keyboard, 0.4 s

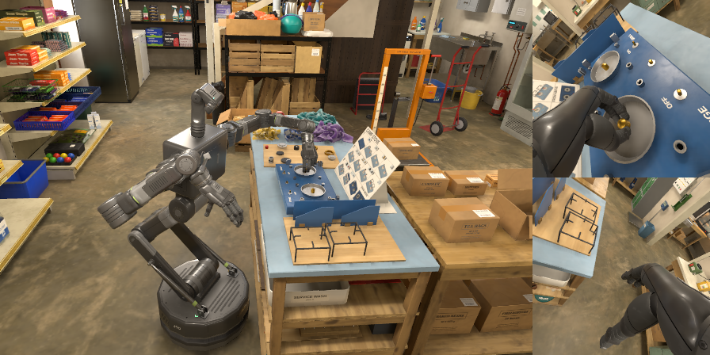R -118 719 1005, 0 100 0, 97 0 -26, 96, tips 15 -12 123, 21 106 124, 4 106 125, -13 107 122, -28 104 102. L 230 890 1685, 0 100 1, -11 -1 99, 9, tips 16 -36 123, 24 -60 125, 6 -61 124, -10 -40 59, -21 -40 53. Base. Camera 962, 2 49 87, 100 -3 0

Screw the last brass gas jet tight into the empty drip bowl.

R> d1 L> d1 e44 x9 thumb 1 4 2 index 0 -2 1 middle 0 -2 1
